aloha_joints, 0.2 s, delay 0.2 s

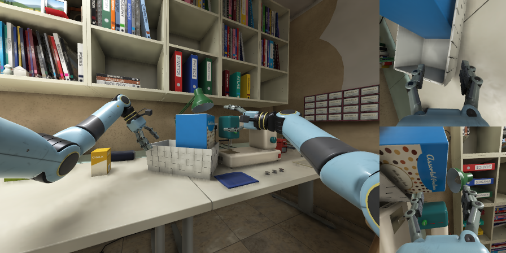R joints 69 -15 55 71 -54 24, 771 106 260, 45 89 9, -4 -8 100, 82. L joints 65 38 69 -122 101 -90, 674 443 142, 46 -41 -79, -89 -14 -44, 78. Torso joints 215. Head 23 1. Camera 170 35 236, 92 39 -2, 39 -92 0
[1.142, 0.655, 1.209, -2.126, 1.769, -1.568, 0.75, 1.210, -0.265, 0.952, 1.237, -0.948, 0.427, 0.79, 0.215, 0.399, 0.021]

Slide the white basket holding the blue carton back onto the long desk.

[1.054, 0.633, 1.158, -2.145, 1.693, -1.625, 0.75, 1.207, -0.256, 0.868, 1.280, -0.931, 0.373, 0.79, 0.255, 0.399, 0.022]
